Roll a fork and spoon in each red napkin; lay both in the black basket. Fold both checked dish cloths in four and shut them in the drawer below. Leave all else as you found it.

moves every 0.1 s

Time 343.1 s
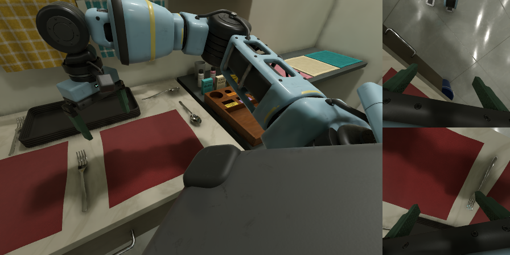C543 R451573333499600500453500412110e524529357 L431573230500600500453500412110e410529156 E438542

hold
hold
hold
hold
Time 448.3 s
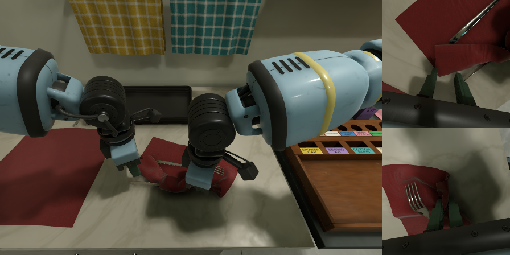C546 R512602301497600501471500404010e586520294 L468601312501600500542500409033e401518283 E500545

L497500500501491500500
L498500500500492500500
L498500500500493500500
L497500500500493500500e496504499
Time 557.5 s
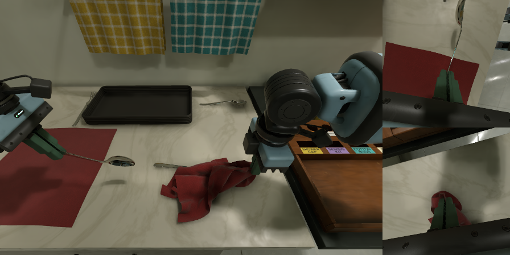C546 R545595307502600499500499400002e618531283 L433578306522598500500500400002e368532251 E500545

hold
hold
L486504498494499498500
L472509497487499497500e496504493
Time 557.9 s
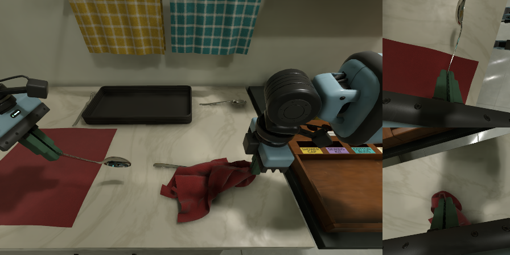C546 R545595307501600499500499400002e617531283 L429579306523597494501493400002e368532250 E500545

L467512496485499497500
L467511496485499497500
L467511496484499497500
L468510496485499498500
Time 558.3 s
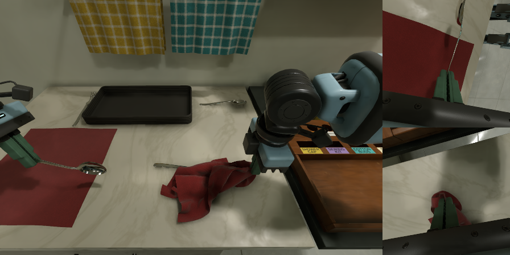C546 R545595307502600499500499400002e618531283 L415584304528592472502470405002e367535249 E500545

L468510496485499498500
L468510496485499497500
L468510497485499497500e505502510
L468509497485499498500
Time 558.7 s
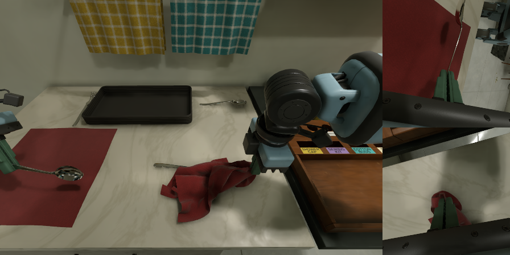C546 R545595307502600499500499400002e618531283 L400589302533582452502449414002e368537252 E500545

L467509497485499498500
L469510497486499497500
L478512499492499498500
L487513500497500500500
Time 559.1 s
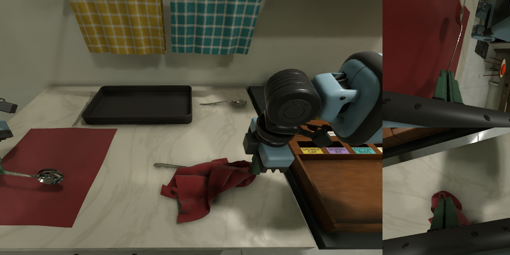C546 R545595307502600499500499400002e618531283 L389593301537572441501436423002e371540257 E500545

L491514500
L492514500
L495508500
hold
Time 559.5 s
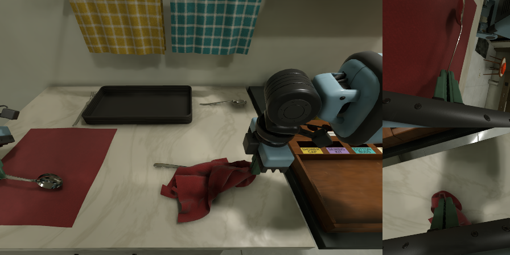C546 R545595307502600499500499400002e618531283 L386598301536572440501435424002e371542259 E500545

L500500500
hold
hold
hold
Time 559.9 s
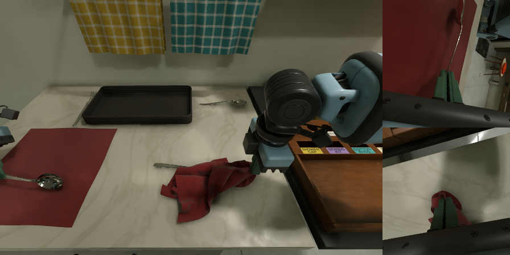C546 R545595307502600499500499400002e618531283 L386598301536572440501436423002e371542258 E500545

L500502500
L500505500
L500506500
L500505500
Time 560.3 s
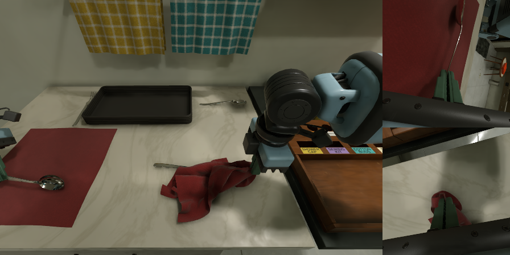C546 R545595307502600499500499400002e618531283 L386600301536572440501436423002e371542259 E500545

hold
L500501500
hold
hold
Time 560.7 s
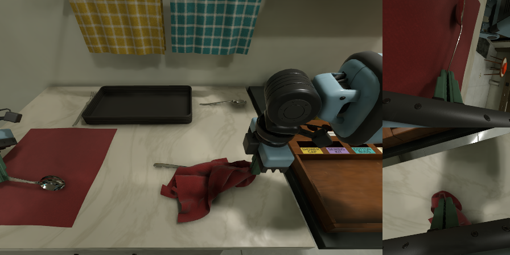C546 R545595307502600499500499400002e618531283 L386600301536572440501436423002e372543259 E500545

hold
hold
L500501500
L500502500500500500510
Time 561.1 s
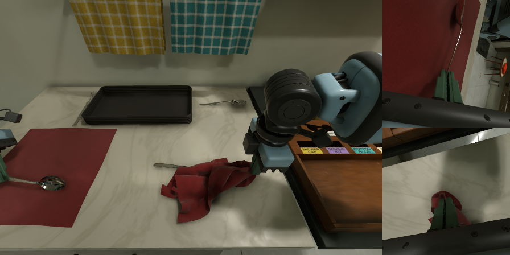C546 R545595307502600499500499400002e618531283 L386601301536572440501436423002e372543259 E500545

L500501500500500500505
L500499499500500500504
L500498499
L500498500
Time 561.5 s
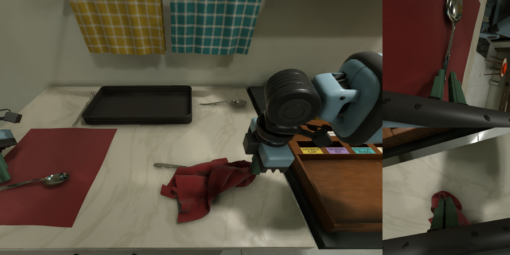C546 R545595307502600499500499400002e618531283 L386600301536572440501436423010e371543259 E500545

L500499500
L500499500501500500507
L500499499503500501500
L501498498505501501507
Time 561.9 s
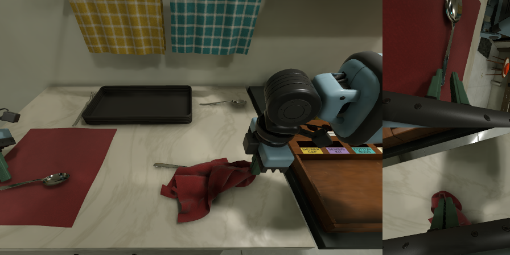C546 R545595307502600499500499400002e618531283 L386600300535574442501438422023e371542257 E500545

L501498498507502502500
L500498498508502502504
L500500498510501503500
L500501498513501504504
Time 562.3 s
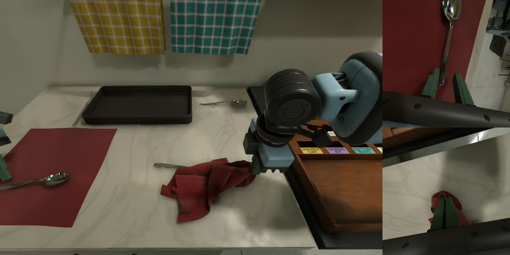C546 R545595307501600499500499400002e618531283 L386599299530583452502450414032e367541251 E500545

L500501497514502505500
L500501497514502505504
L500501498514502505500
L500500498514502504500
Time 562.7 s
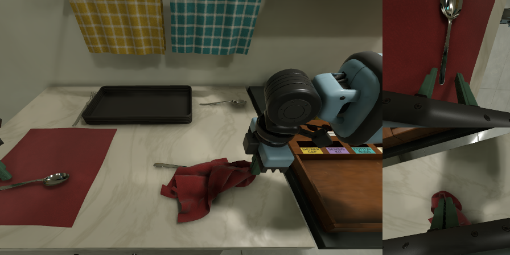C546 R545595307501600499500499400002e618531283 L386600298522593471502469405036e363542240 E500545

L500490499509502503500
L500479499
L500475500e501493500
L500475500e502493501
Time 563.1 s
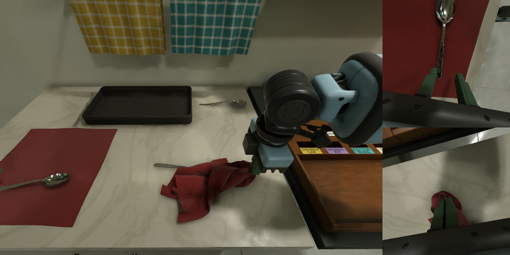C546 R545596307502600499500499400002e618531283 L386592298520595476501475403036e362541236 E500545

L500485500e502495501
hold
hold
hold
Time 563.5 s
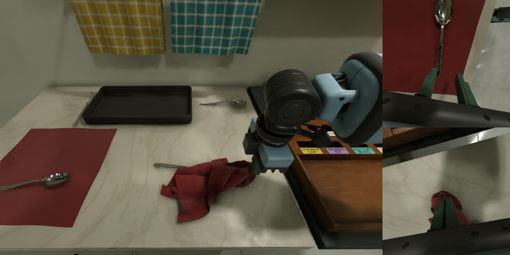C546 R545595307502600499500499400002e618531283 L386589298520595475501474403036e362539236 E500545

R500496500 L516499503502500502500
R499492500 L532498507504500504497
R499490500 L538498508506501504500
R499491500 L538498509506501504500
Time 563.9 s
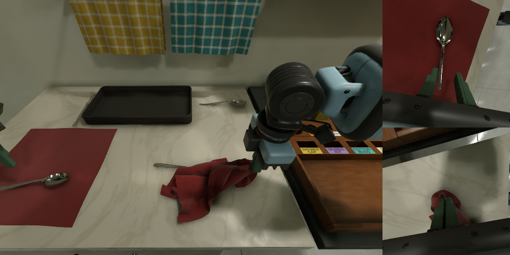C546 R545592307502600499500499400002e617530283 L399588301515597481501481402033e363538239 E500545

R499491500 L537498508506500504500
R499490500 L537498509506500504500
R499490500 L537498509505501504500e508489519
R499491501 L537497508505501505497
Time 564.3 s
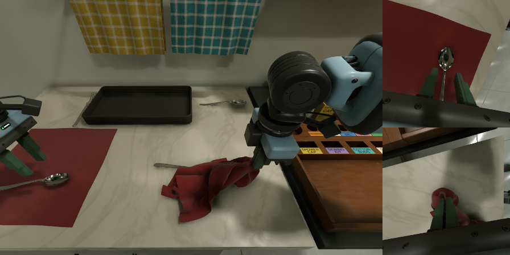C546 R545588307502600500500500400002e617528283 L416587305508599489501489401033e366535247 E500545

R499491501 L537497508506500505500
R499491500 L537498508506500504500
R498491500 L536497509506501504500
R499490500 L537497509505501504500e519486527
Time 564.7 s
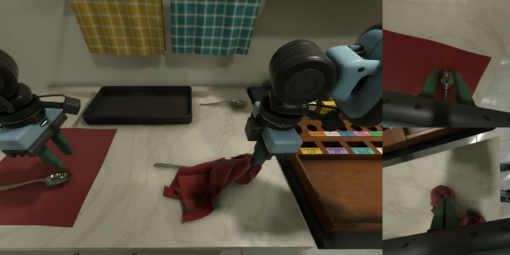C546 R544584307502600499500499400002e617526282 L432586309501600498501498400030e372531258 E500545

R499487499 L536499507
R499484499 L535501505501500501500
R498483499 L534501505501500500500
R498483498e498490498 L534501505
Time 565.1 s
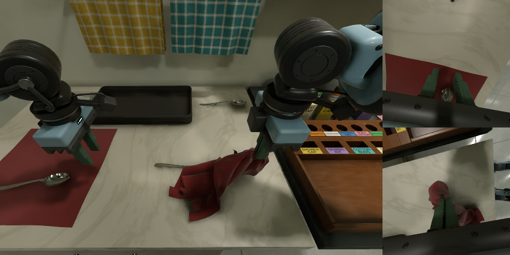C546 R543577307501600499500499400002e616523282 L447586312499600500501500400030e382527269 E500545

R499483499e498487497 L534502505
R499483499e498490498 L533502505
R499483499 L534501505
R499484498 L534501504
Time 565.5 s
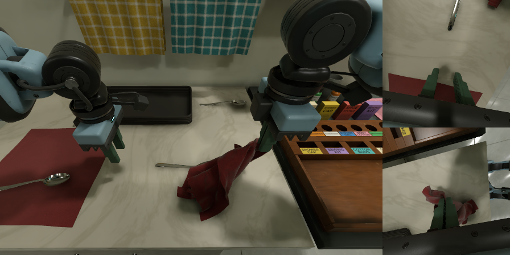C546 R543570306501600499500499400002e615519281 L462587314499600500501500400030e392525279 E500545

R498483499 L534501505e527495518
R499484499 L531501504
R499490499 L519501502
L507500501
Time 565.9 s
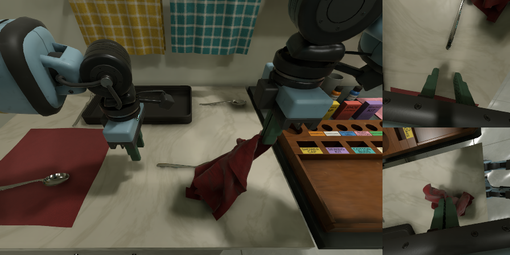C546 R542564306501600499500499400002e614517280 L473587315499600500501500400030e402523286 E500545

hold
L499500500
hold
hold
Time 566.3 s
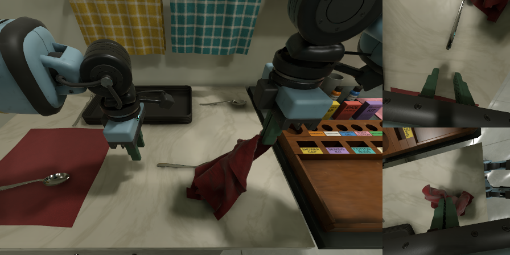C546 R542564306501600499500499400002e614517281 L473587315499600500501500400030e402523286 E500545

hold
hold
hold
hold
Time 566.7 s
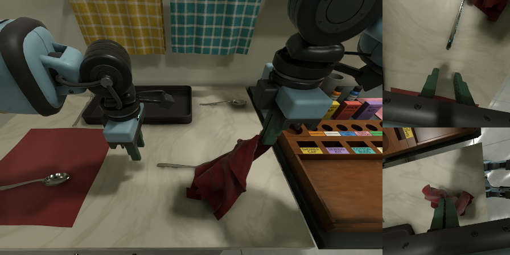C546 R542564306501600499500499400002e614517281 L473587315499600500501500400030e402523286 E500545

R495492499
R489484499
R486481499 L500500500
R486481498e486486502
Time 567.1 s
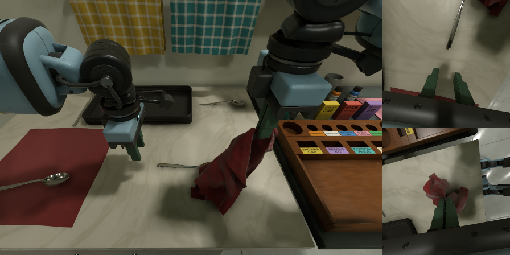C546 R538558305502600499500499400002e611514282 L473587315499600500501500400030e402523286 E500545

R486481498e486485501
R487481498
R492479499
R497478499
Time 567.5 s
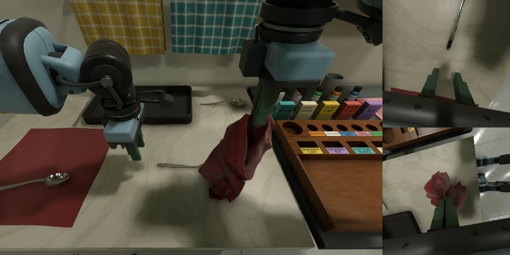C546 R533549304502600499500499400002e606508282 L473587315499600500501500400030e402523286 E500545

R500477498
R500478498
R500478499
R499477499e495488495
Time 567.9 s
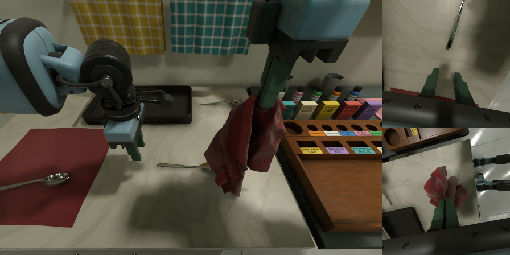C546 R533539304501600499500499400002e604504281 L473587315499600500501500400030e402523286 E500545

R499477499e494487495
R500479498
R500487499
hold
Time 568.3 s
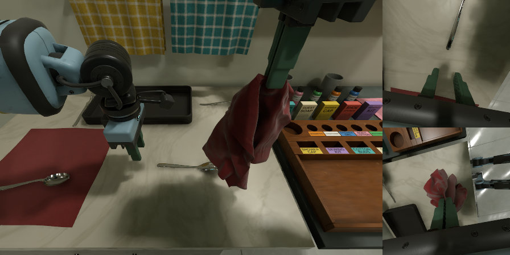C546 R533532303502600499500499400002e602500279 L473587315499600500501500400030e402524286 E500545

hold
hold
hold
hold
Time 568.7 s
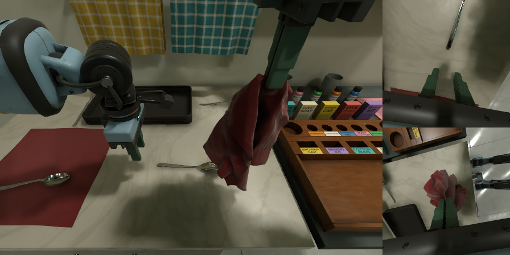C546 R533532303501600499500499400002e602500279 L473587315499600500501500400030e402524286 E500545

hold
hold
hold
hold
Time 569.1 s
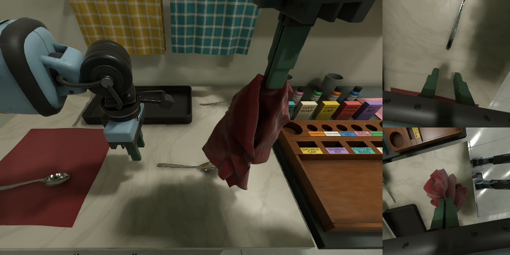C546 R533532303501600499500499400002e602500279 L473587315499600500501500400030e402523286 E500545

hold
hold
hold
hold
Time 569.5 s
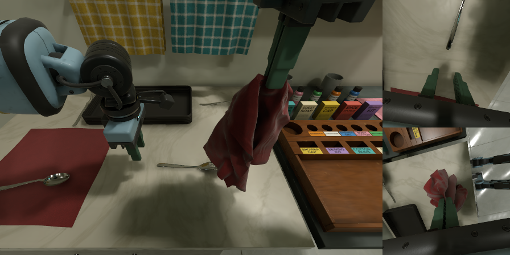C546 R533532303501600499500499400002e602500279 L473587315499600500501500400030e402523286 E500545

hold
hold
hold
hold
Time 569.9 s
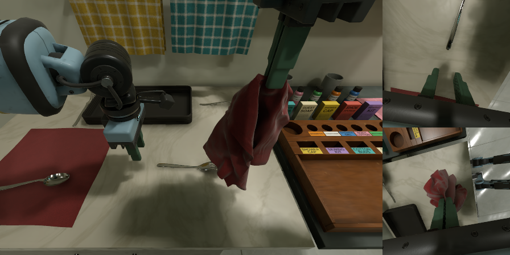C546 R533532303501600499500499400002e602500279 L473587315499600500501500400030e402523286 E500545

hold
hold
hold
hold
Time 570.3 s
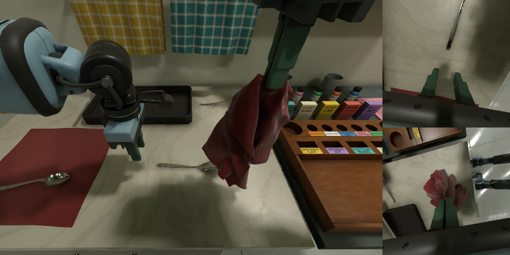C546 R533532303501600499500499400002e602500279 L473587315499600500501500400030e402523286 E500545

hold
R502500500 L502500500500500500504
R510500499 L512502500
R520500498 L523504500500500500508
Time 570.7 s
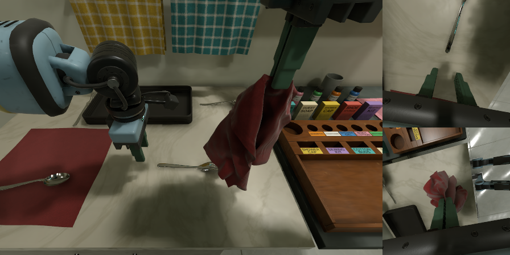C546 R536532303502600500500500400002e604501279 L477588315499600500501500400039e404524287 E500545

R525500497 L528504500
R525500497 L529504500500500500504
R524499497e519503489 L529505500
R524499497e518502488 L528505500500500500505
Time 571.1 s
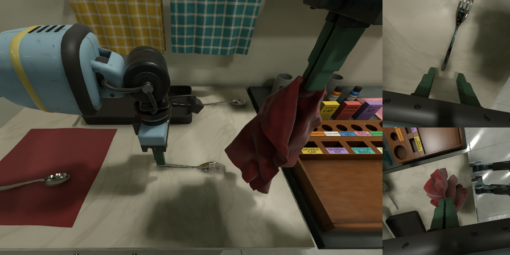C546 R547532302501600500500500400002e612503275 L489590315499600500501500400048e415524292 E500545

R524499497 L528504500
R524500497 L529504499
R521500497 L526505500e525500506
R518500497 L524506500e524500505
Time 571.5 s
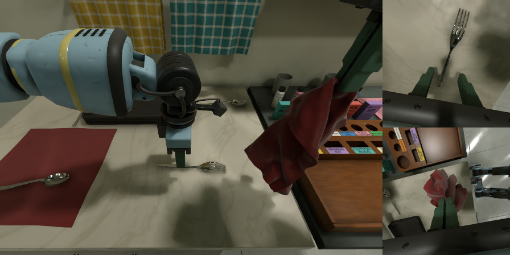C546 R556531300501600499500499400002e620506270 L501592315499600500501500400048e426525295 E500545

R517499497 L523506500
R517499497 L523506500
R517500497 L523506500
R517500497 L523505500
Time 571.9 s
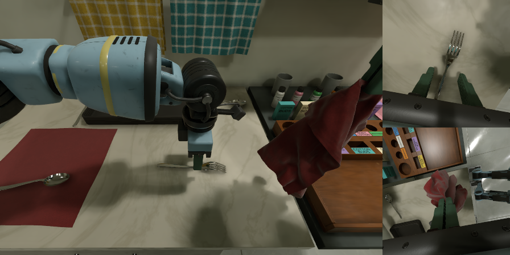C546 R564531299501600499500499400002e625508267 L511595315499600500501500400048e436527297 E500545

R517500497 L523506500
R516500498 L522505500
R510500499 L514503499
hold
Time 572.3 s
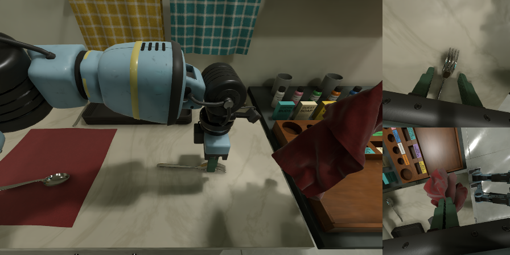C546 R569531298501600499500499400002e629511264 L518596315499600500501500400048e444529298 E500545

hold
hold
hold
hold
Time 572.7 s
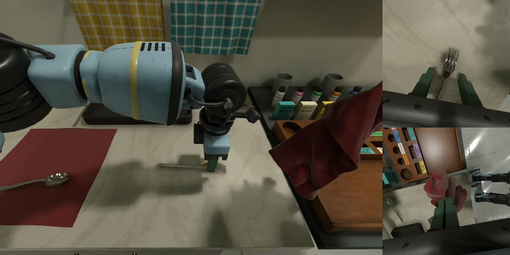C546 R569531298501600499500499400002e629511264 L518596315499600500501500400048e444529298 E500545

hold
hold
hold
hold
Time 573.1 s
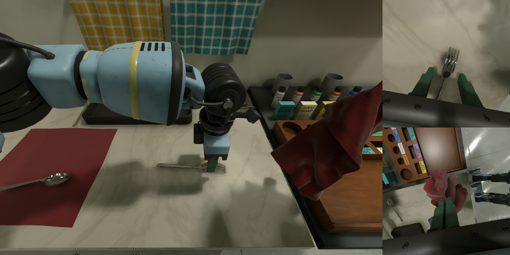C546 R569531298501600499500499400002e629511264 L518596315499600500501500400048e444529298 E500545

hold
hold
hold
hold
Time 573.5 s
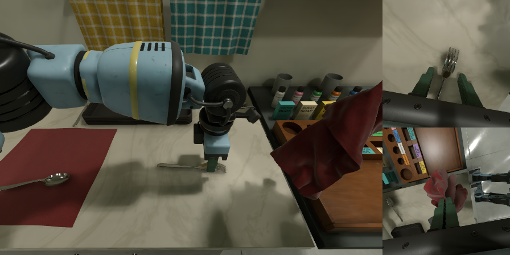C546 R569531298501600499500499400002e629511264 L518596315499600500501500400048e444529298 E500545

hold
hold
hold
hold
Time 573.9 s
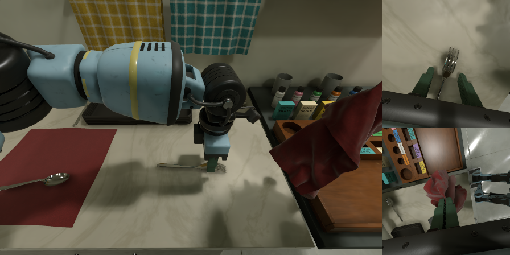C546 R569531298501600499500499400002e629511264 L518596315499600500501500400048e444529298 E500545

hold
hold
hold
hold
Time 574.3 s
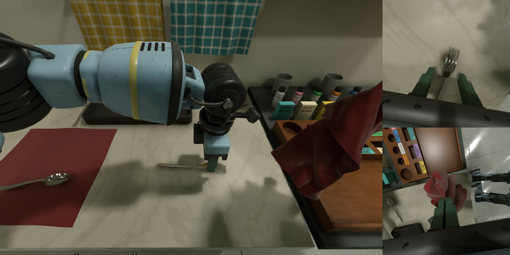C546 R569531298501600499500499400002e629511264 L518596315499600500501500400048e444529298 E500545

hold
hold
hold
hold
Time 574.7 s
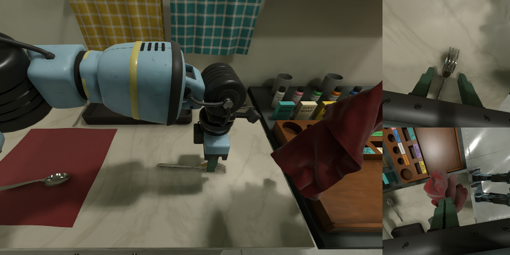C546 R569531298501600499500499400002e629511264 L518596315499600500501500400048e444529298 E500545

hold
hold
hold
hold
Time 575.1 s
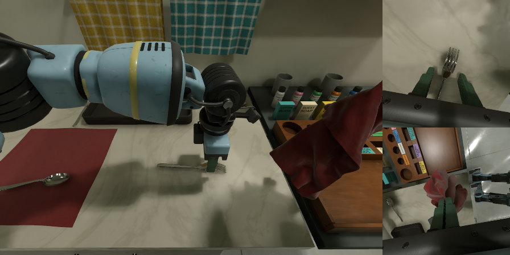C546 R569531298501600499500499400002e629511264 L518596315499600500501500400048e444529298 E500545

hold
hold
hold
hold
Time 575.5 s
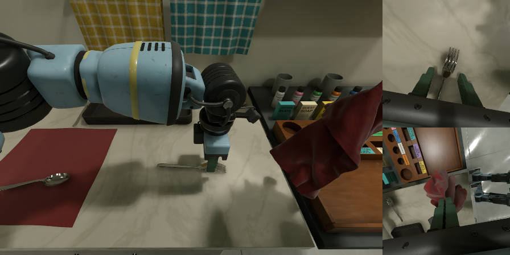C546 R569531298501600499500499400002e629511264 L518596315499600500501500400048e444529298 E500545

hold
L501506500500501500497
L501511499500503500496
L501514499500504500500
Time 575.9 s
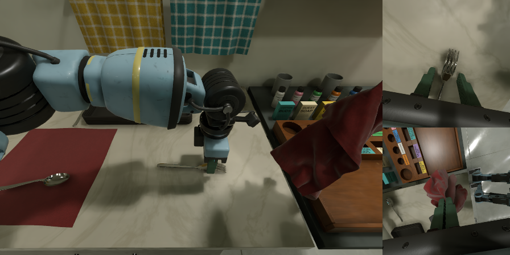C546 R569531298501600499500499400002e629511264 L519599315499600500498500400044e445530298 E500545

L501513499500503500500
L500510499
L500506500
L500505500
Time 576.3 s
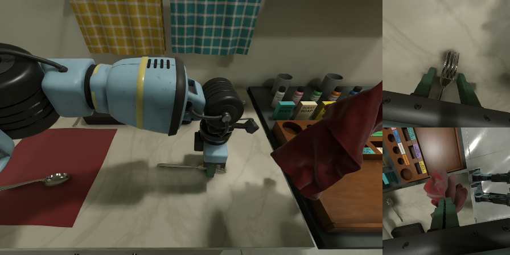C546 R569531298501600499500499400002e629511264 L519603315499600500496500400044e445532299 E500545

L500505500500500500497
L500503500500500500497
hold
L500500500500500500490
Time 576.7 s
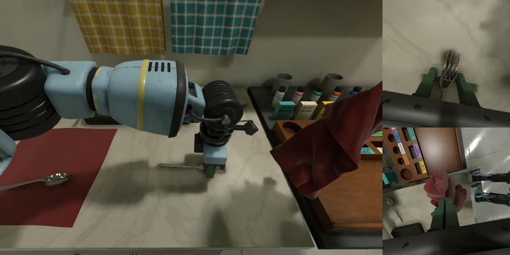C546 R569531298501600499500499400002e629511264 L519604315499600500496500400034e445533299 E500545

hold
L500500500500500500490
hold
L500500500500500500490
